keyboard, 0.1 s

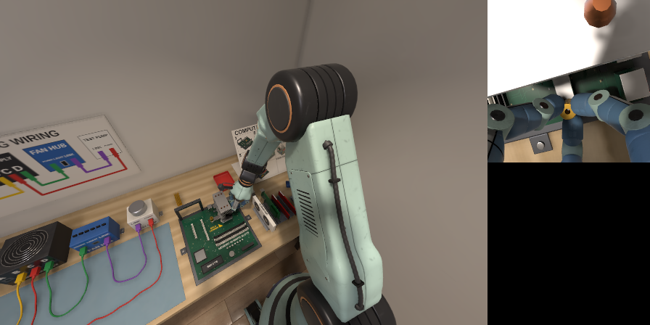R -37 645 375, -29 94 -16, 30 25 92, 7, tips 0 -13 146, 11 4 145, -6 8 144. Base. Camera 697, 0 70 71, 100 0 0

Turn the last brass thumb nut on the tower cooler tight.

> k1 e3 l1 z17
